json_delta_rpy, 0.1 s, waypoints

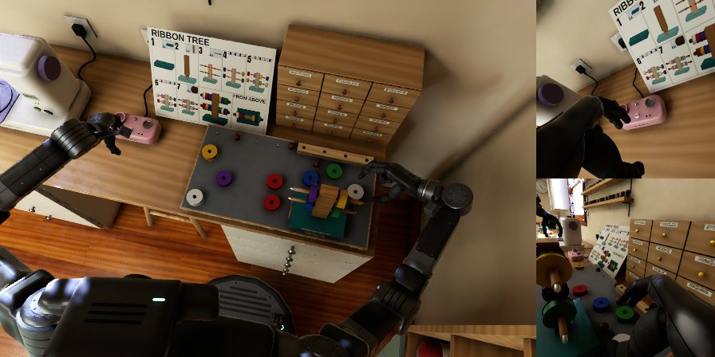R 481 -344 145, -15 64 -75, 76 56 33, 58, tips 15 10 124, 24 83 126, 6 83 125, -10 40 66, -21 39 59. L 478 379 186, 0 0 -100, -95 -33 0, 59, tips 15 -10 124, 24 -84 125, 6 -83 125, -10 -40 66, -21 -39 60. Base. Camera 77 -132 1059, 38 7 -92, 18 -98 0

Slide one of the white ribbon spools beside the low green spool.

{"right": {"position": {"x": 13.2, "y": 9.5, "z": -27.8}, "rotation": {"roll": -17.9, "pitch": -3.6, "yaw": 5.2}, "thumb": {"thumb_x": 0.0, "thumb_y": -0.2, "thumb_z": 0.0}, "index": {"index_x": 0.0, "index_y": -0.1, "index_z": 0.0}, "middle": {"middle_x": 0.0, "middle_y": 0.6, "middle_z": 0.9}, "ring": {"ring_x": -0.1, "ring_y": 0.0, "ring_z": -0.2}, "little": {"little_x": 0.3, "little_y": 0.0, "little_z": 0.1}}, "left": {"position": {"x": -0.8, "y": 0.4, "z": 0.2}, "rotation": {"roll": -0.1, "pitch": 0.0, "yaw": 0.0}, "grip": 0.62, "thumb": {"thumb_x": -0.6, "thumb_y": 0.7, "thumb_z": 0.0}, "index": {"index_x": 0.0, "index_y": -0.2, "index_z": 0.0}, "middle": {"middle_x": 0.0, "middle_y": 0.1, "middle_z": 0.0}, "ring": {"ring_x": 0.0, "ring_y": 0.1, "ring_z": -0.1}, "little": {"little_x": -0.7, "little_y": -0.1, "little_z": -0.4}}}
